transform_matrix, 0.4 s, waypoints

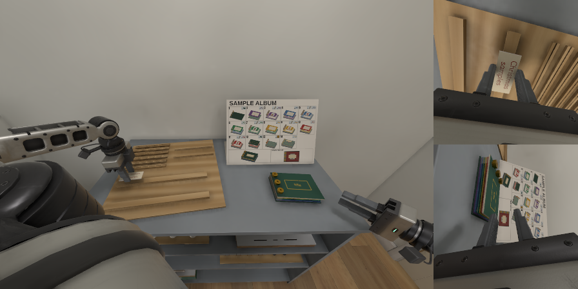R 559 -107 88, 19 97 -15, -12 17 98, 30. L 196 554 67, 0 0 -100, 70 72 0, 35. Base. Camera 108 54 498, 63 49 -60, 62 -79 0
right matrix: -0.975 -0.119 0.187 0.559 0.165 0.173 0.971 -0.107 -0.148 0.978 -0.149 0.088; gripper: 0.030
left matrix: -0.718 0.696 -0.003 0.196 0.696 0.718 0.003 0.554 0.004 0.000 -1.000 0.067; gripper: 0.035
base: 0.000 0.000 0.000

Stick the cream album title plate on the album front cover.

right matrix: -0.975 -0.119 0.187 0.559 0.165 0.173 0.971 -0.107 -0.147 0.978 -0.149 0.088
left matrix: -0.686 0.728 0.000 0.284 0.728 0.686 0.002 0.434 0.001 0.002 -1.000 0.075; gripper: 0.032
